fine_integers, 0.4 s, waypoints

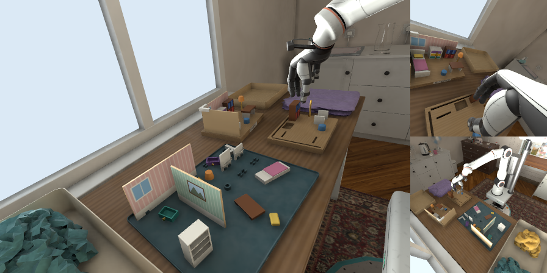R 508 -303 187, 2 -1 -100, 63 -78 2, 48, tips 21 32 177, 34 101 178, 9 101 178, -14 57 94, -30 56 84. Base. Camera 267 529 486, 60 -65 -47, -78 -61 -14
50755,-30328,18686,29444,10437,268,4789,2100,3164,17671,3368,10086,17818,922,10080,17774,-1387,5712,9380,-3027,5583,8435,0,0,0

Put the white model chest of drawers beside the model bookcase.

51324,-14823,18719,28500,13148,189,4771,2108,3170,17672,3410,10036,17847,919,10083,17770,-1463,5709,9338,-2991,5586,8435,-1,-7,1
